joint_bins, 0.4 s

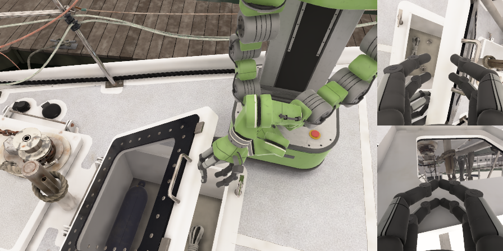R joints -25 -25 45 88 50 136 119, 423 -299 392, 21 -94 -26, 98 19 7, 0, tips 18 -8 146, 18 5 146, -18 6 146, -18 -7 146. L joints -42 35 45 52 135 126 -78, 563 -236 518, 38 -33 -86, 16 -90 41, 31, tips 18 24 146, 18 -23 147, -18 -24 147, -18 24 147. Torso joints 110. Camera 935 -196 1315, -55 -16 -82, -26 97 -1

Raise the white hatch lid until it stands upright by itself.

155 132 147 138 133 129 93 0 128 128 128 128 128 128 128 128 128 128 128 128 152 124 144 127 123 145 103 63 128 128 128 128 128 128 128 128 128 128 128 128 128
